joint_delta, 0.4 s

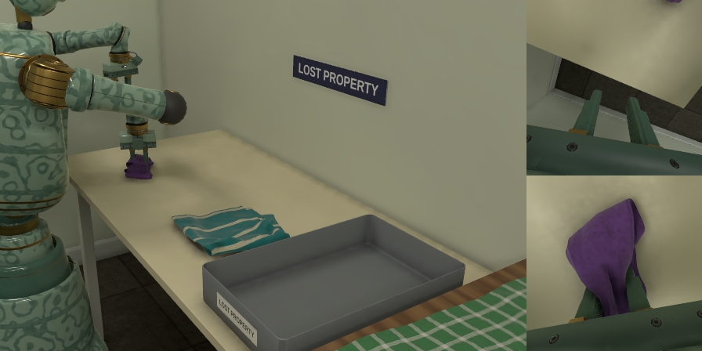R joints 84 6 -101 96 100 -96 54, 401 35 16, 0 0 -100, 92 -38 0, 26. L joints 89 60 -72 117 131 -124 19, 451 281 194, 1 0 -100, -99 -17 -1, 34. Torso joints 263. Base. Camera -259 -1662 704, 52 77 -37, 83 -55 1

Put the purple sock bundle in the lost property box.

R499499500497500501498482 B500500500
